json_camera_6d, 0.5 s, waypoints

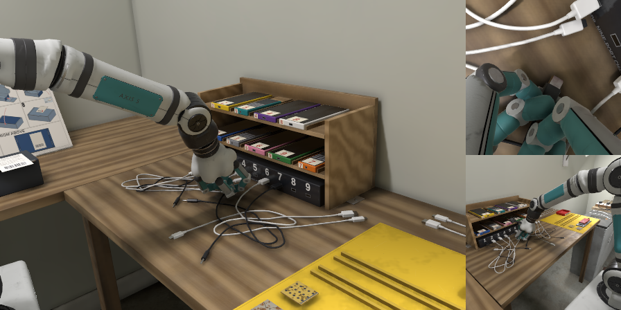R -13 87 1084, 29 68 68, 70 33 -63, 16, tips 0 -16 133, -21 7 91, 10 15 133, 14 1 116, 9 -11 117. Base. Camera 459, -7 -94 -34
{"arm": {"position": [-0.013, 0.087, 1.084], "rotation": [0.650, -0.658, 0.380, 0.704, 0.333, -0.627], "gripper": 0.016, "thumb": [0.000, -0.016, 0.133], "index": [-0.021, 0.007, 0.091], "middle": [0.010, 0.015, 0.133], "ring": [0.014, 0.001, 0.116], "little": [0.009, -0.011, 0.117]}, "base": [0.000, 0.000, 0.000]}

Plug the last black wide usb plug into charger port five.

{"arm": {"position": [-0.013, 0.087, 1.084], "rotation": [0.650, -0.658, 0.381, 0.704, 0.333, -0.627], "gripper": 0.031, "thumb": [0.000, -0.033, 0.138], "index": [-0.020, 0.007, 0.093], "middle": [0.018, 0.025, 0.142], "ring": [0.011, -0.013, 0.101], "little": [0.015, 0.002, 0.103]}, "base": [0.000, 0.000, 0.000]}
